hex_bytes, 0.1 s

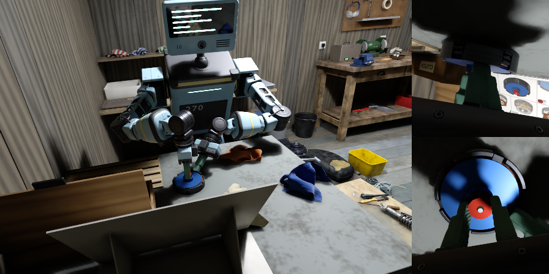R -103 503 778, 0 100 0, -6 0 100, 27. L -72 518 826, -46 55 -70, 84 1 -54, 0. Base. Camera 558, -3 42 91, 100 7 0

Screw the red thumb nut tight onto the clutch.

80A7FB80080981480D9E5800800800800800800FFF800800800
